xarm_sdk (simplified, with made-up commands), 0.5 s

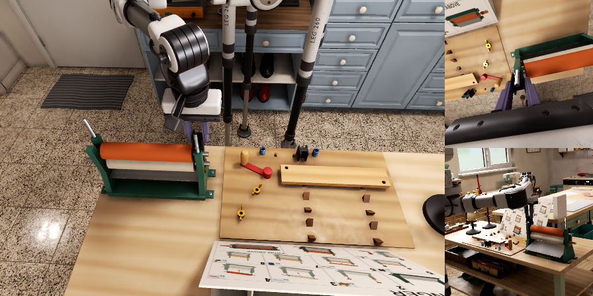R 689 -1 221, -1 0 -100, 33 -95 0, 24. Base. Camera 1031 213 707, -55 -25 -80, -38 92 -2
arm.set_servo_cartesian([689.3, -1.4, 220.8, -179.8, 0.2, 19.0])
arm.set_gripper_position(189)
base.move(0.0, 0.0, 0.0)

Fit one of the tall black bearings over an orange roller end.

arm.set_servo_cartesian([689.8, -3.0, 215.7, -180.1, -0.2, 19.0])
arm.set_gripper_position(128)
base.move(-0.1, 0.2, 0.0)
